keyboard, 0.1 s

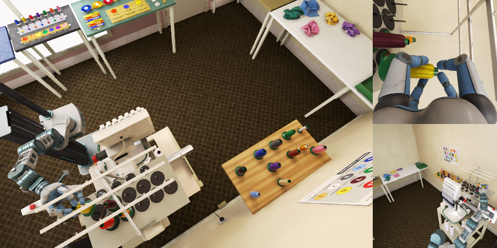R -468 846 -40, 90 -6 -43, -33 -74 -58, 36, tips 0 -33 157, 19 0 152, 0 22 153, -36 0 157. Base. Camera 1338, 1 93 38, 100 -1 0

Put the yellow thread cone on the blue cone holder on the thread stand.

> d2 f1 s6 e1 x15
